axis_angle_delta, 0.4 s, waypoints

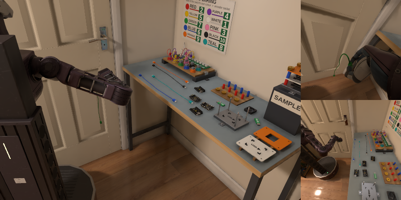R 377 -295 746, 6 34 -94, 99 -17 0, 3, tips 15 28 91, 15 49 92, 6 38 53, -9 36 47, -18 35 43. Base. Camera -856 -541 1446, 85 -4 -53, -4 -100 1

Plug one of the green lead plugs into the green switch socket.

gripper: 0.0; thumb: 0.2 1.9 -1.2; index: 0.3 -1.6 -1.0; middle: 0.0 0.0 0.0; ring: 0.0 0.0 0.0; little: 0.1 -0.1 0.1
base: 0.0 0.0 0.0
